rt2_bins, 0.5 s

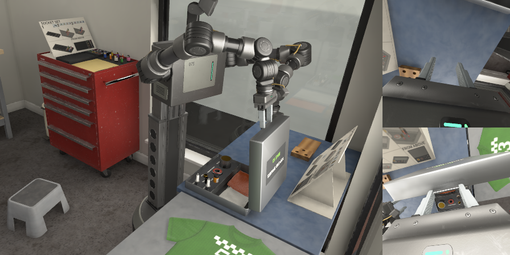R 602 -60 366, 19 5 -98, 27 -96 0, 60. L 439 217 162, 0 0 -100, -96 -27 0, 50. Base. Camera 1279 -1064 916, -66 60 -45, 64 76 7

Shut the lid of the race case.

0 48 105 100 125 139 128 128 128 128 128 128 128 128 138 128 128 128
